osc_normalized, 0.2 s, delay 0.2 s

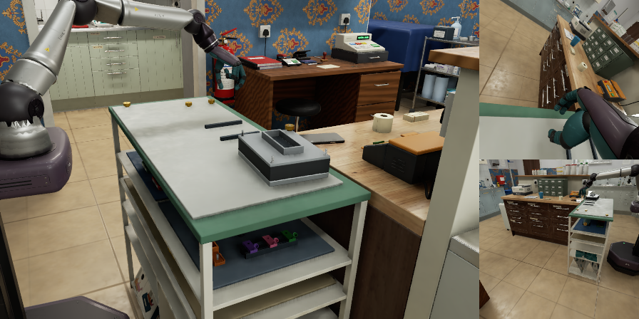R 671 279 975, 0 0 -100, 94 -35 0, 38, tips 15 20 125, 24 73 126, 7 73 125, -10 40 66, -22 39 60. Base. Camera 236 -1030 1294, 32 86 -40, 94 -34 2

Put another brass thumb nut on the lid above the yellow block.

[-0.037, 0.313, -0.009, -0.012, 0.006, 0.353, 0.22, 0.000, 0.000, 0.000, 0.000, 0.000, 0.000, 0.000, 0.000, 0.000, 0.000, 0.000, 0.000, 0.000, 0.000, 0.000, 0.000, 0.000, 0.000]
